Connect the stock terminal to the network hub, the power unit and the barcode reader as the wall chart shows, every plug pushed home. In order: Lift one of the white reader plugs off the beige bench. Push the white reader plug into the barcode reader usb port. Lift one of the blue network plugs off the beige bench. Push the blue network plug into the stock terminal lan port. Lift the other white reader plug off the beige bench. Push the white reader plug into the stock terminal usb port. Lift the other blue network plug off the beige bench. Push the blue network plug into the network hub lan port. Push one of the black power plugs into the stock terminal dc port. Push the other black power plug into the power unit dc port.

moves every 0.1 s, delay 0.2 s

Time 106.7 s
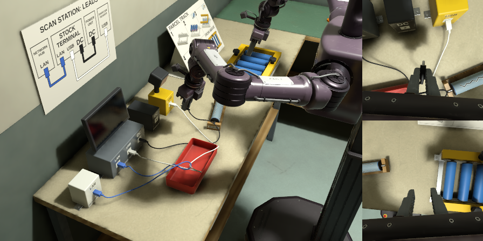C539 R581703621475597507527500596031e664631647 L505722542480597516562500578011e539641462

L478528504500492501500e497517521
L486530504e498520515
L492530503e499518512
L495525503
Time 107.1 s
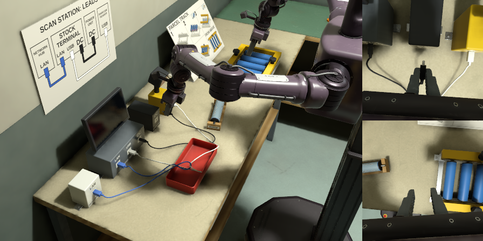C539 R581703621475597507527500596031e664631647 L490731544477597511544501590011e538646471

L497514502
L500504500
hold
hold
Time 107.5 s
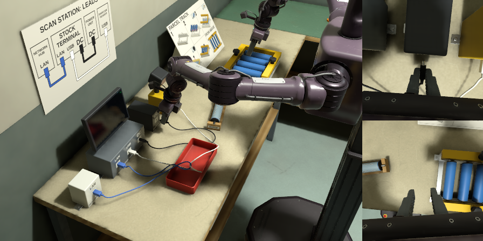C539 R581703621475597507527500596031e665632647 L487742545476597511544501590011e537652475

hold
hold
L500500500
L498500501501500499500
L497500501
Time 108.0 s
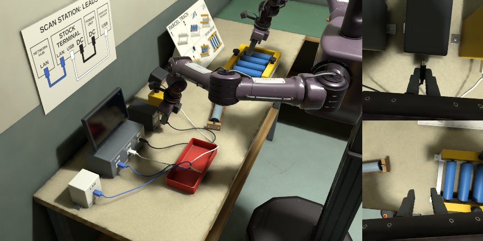C539 R581703621475597507527500596031e665632647 L487742545476596511544501590011e537652475

L497500501
L497500501
L496500501
L496499501
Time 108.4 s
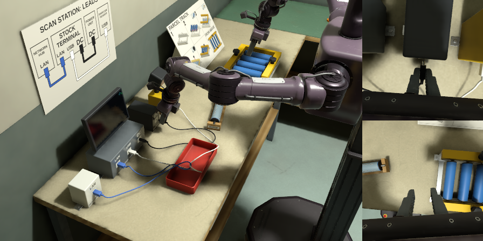C539 R581703621475597507527500596031e664632647 L485742546477597512544500590011e537653477

L496499501
L495499502
L494499503
L493499503
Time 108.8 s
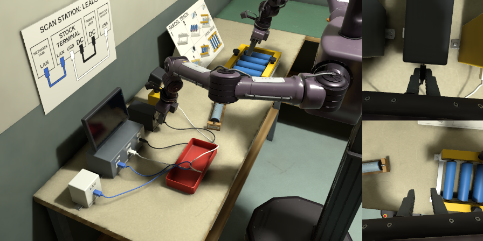C539 R581703621475597507527500596031e664632647 L484743547478597511544500590011e538653479

L492499503501499501500
L491499504
L489499505
L488500505
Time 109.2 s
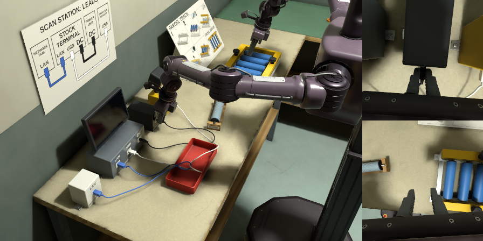C539 R581703621475597507527500596031e664632647 L483742547479597511544500590011e538654481

L489499505
L500500500501500501500
hold
hold
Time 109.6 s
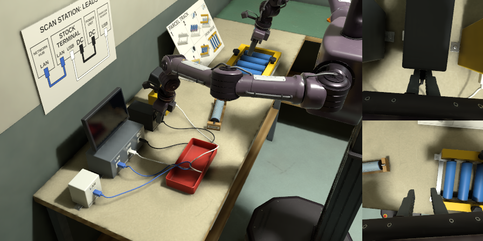C539 R581703621475597507527500596031e664632646 L482742547480597510544500590011e538654484

hold
hold
hold
L501499499500500500500
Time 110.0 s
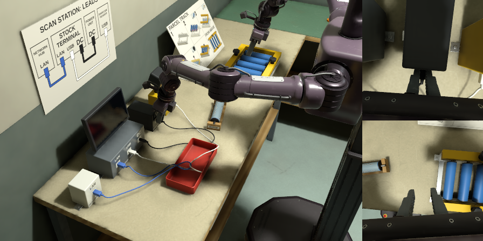C539 R581703621475597507527500596031e664632647 L482743547479597510543500590011e538654482

hold
hold
hold
L501499499500500500517
